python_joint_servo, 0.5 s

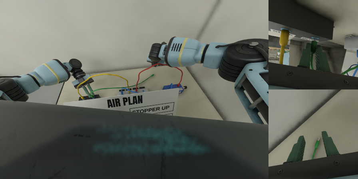R joints 102 12 -113 71 59 -63 -90, 649 -102 134, 59 -17 -79, -28 -96 0, 40. L joints 71 52 -81 70 125 -102 -128, 368 314 74, -62 -53 -57, 61 -79 7, 12. Torso joints 509. Base. Head 6 55. Camera 94 6 573, 57 6 -82, 10 -100 0
right.servo_j([1.772, 0.205, -1.974, 1.234, 1.028, -1.104, -1.571])
right.gripper.move(0.040)
left.servo_j([1.243, 0.902, -1.422, 1.230, 2.175, -1.778, -2.230])
left.gripper.move(0.012)
torso.move(0.509)
base.move(0.000, 0.000, 0.000)
head.move(0.097, 0.968)

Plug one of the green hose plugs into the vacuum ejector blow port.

right.servo_j([1.776, 0.199, -1.972, 1.226, 1.031, -1.106, -1.577])
left.servo_j([1.225, 0.885, -1.426, 1.200, 2.149, -1.759, -2.258])
left.gripper.move(0.000)
torso.move(0.508)
